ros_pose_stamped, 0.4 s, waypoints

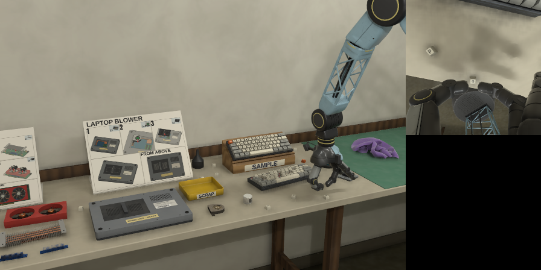R 598 -360 45, -3 -6 -100, -62 -78 7, 17, tips 0 -22 158, 30 125 157, 0 19 160, -30 124 157. Base. Camera 534 1180 744, 32 -90 -31, -94 -33 -2
pose: {position: {x: 0.5984, y: -0.3604, z: 0.0448}, orientation: {x: 0.944, y: -0.327, z: -0.003, w: 0.035}}
gripper: {position: 0.0174}
thumb: {thumb_x: 0.0000, thumb_y: -0.0218, thumb_z: 0.1580}
index: {index_x: 0.0303, index_y: 0.1249, index_z: 0.1567}
middle: {middle_x: 0.0000, middle_y: 0.0189, middle_z: 0.1599}
ring: {ring_x: -0.0303, ring_y: 0.1245, ring_z: 0.1572}
base: {forward: 0.0000, left: 0.0000, turn_left: 0.000}

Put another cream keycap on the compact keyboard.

pose: {position: {x: 0.5901, y: -0.3548, z: 0.0405}, orientation: {x: 0.945, y: -0.324, z: -0.006, w: 0.032}}
thumb: {thumb_x: 0.0000, thumb_y: -0.0214, thumb_z: 0.1578}
index: {index_x: 0.0303, index_y: 0.1248, index_z: 0.1568}
middle: {middle_x: 0.0000, middle_y: 0.0185, middle_z: 0.1597}
ring: {ring_x: -0.0303, ring_y: 0.1247, ring_z: 0.1574}
